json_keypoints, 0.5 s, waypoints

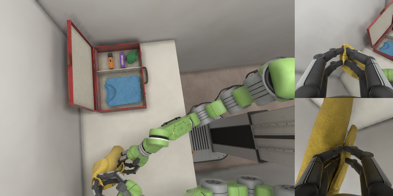R 642 49 358, 66 44 -61, -69 69 -24, 0, tips 19 -9 145, 18 6 144, -18 8 145, -18 -8 145. L 683 54 620, 79 -36 -50, -60 -64 -48, 0, tips 19 9 145, 18 -6 143, -18 -8 144, -18 7 144. Base. Camera 515 -77 1257, -2 -19 -98, -99 12 -1
{"right": {"points": [562.9, -3.5, 432.1, 648.5, 42.3, 360.9, 634.8, 56.0, 356.1], "thumb": [18.8, -8.8, 144.9], "index": [18.4, 5.9, 144.4], "middle": [-18.4, 8.2, 145.4], "ring": [-18.4, -8.5, 145.3]}, "left": {"points": [588.6, 96.9, 679.5, 677.4, 47.3, 615.1, 689.3, 60.2, 624.8], "thumb": [18.9, 9.1, 145.0], "index": [18.4, -6.2, 143.4], "middle": [-18.4, -7.8, 143.9], "ring": [-18.4, 7.0, 144.3]}, "base": [0.0, 0.0, 0.000]}

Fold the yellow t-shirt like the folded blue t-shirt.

{"right": {"points": [563.4, -2.0, 432.2, 649.0, 43.9, 361.0, 635.3, 57.6, 356.1], "thumb": [18.8, -5.8, 146.4], "index": [18.4, 2.6, 147.0], "middle": [-18.4, 9.4, 146.4], "ring": [-18.4, -10.5, 146.3]}, "left": {"points": [588.6, 96.9, 679.6, 677.5, 47.3, 615.2, 689.4, 60.1, 624.9], "thumb": [18.5, -9.7, 134.8], "index": [18.4, 17.6, 129.4], "middle": [-18.4, 17.8, 129.0], "ring": [-18.4, -18.6, 129.6]}, "base": [0.0, -0.2, 0.000]}
